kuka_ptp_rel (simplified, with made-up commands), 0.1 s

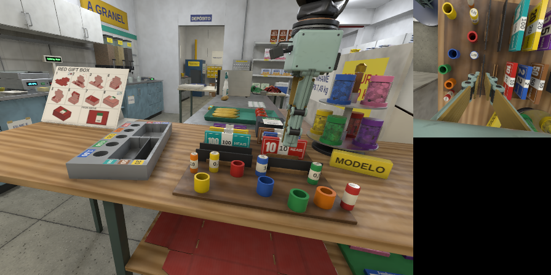R joints 43 46 81 1 54 48, 688 -612 116, 0 2 -100, 100 -3 0, 16. Torso joints 149. Camera 189 -479 275, 92 17 -34, 20 -98 4

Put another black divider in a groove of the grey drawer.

PTP_REL {A1 0.07, A2 0.56, A3 -0.35, A4 -0.16, A5 -0.17, A6 -0.51}
